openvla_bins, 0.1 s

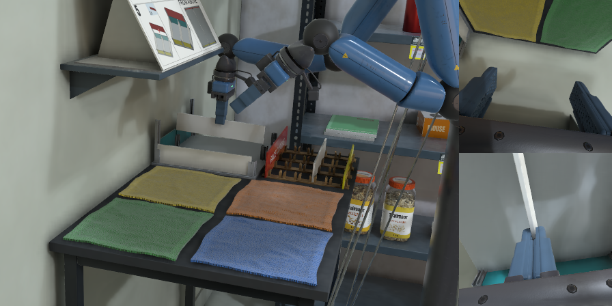R -27 -101 1880, -9 95 30, -26 27 -93, 4. L 32 -116 1389, -72 58 38, -27 26 -92, 94. Base. Camera 1395, 6 -95 -30

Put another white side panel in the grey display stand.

128 130 129 128 129 128 9 128 128 128 128 128 128 255 128 128 128
